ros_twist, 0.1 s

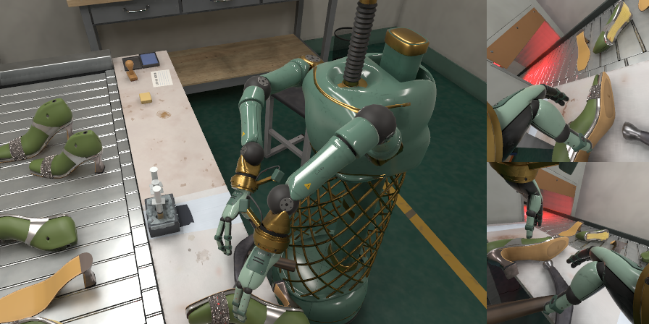R 433 245 65, -11 57 -82, 95 30 9, 77, tips 13 -5 104, 18 84 106, 3 84 105. L 471 391 103, 0 0 -100, -73 -69 0, 77, tips 13 5 104, 18 -84 105, 4 -84 105. Camera 608 736 773, -25 -70 -67, -94 33 0

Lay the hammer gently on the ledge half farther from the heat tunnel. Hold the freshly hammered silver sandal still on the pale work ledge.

right_twist: {linear: {x: -0.002, y: -0.002, z: -0.015}, angular: {x: 0.00, y: 0.00, z: 0.00}}
right_gripper: {position: 0.076}
right_thumb: {thumb_x: 0.000, thumb_y: 0.000, thumb_z: 0.000}
right_index: {index_x: 0.000, index_y: 0.000, index_z: 0.000}
right_middle: {middle_x: 0.000, middle_y: 0.000, middle_z: 0.000}
left_twist: {linear: {x: 0.002, y: 0.003, z: -0.035}, angular: {x: 0.00, y: 0.00, z: 0.00}}
left_gripper: {position: 0.077}
left_thumb: {thumb_x: 0.000, thumb_y: 0.000, thumb_z: 0.000}
left_index: {index_x: 0.000, index_y: 0.000, index_z: 0.000}
left_middle: {middle_x: 0.000, middle_y: 0.000, middle_z: 0.000}
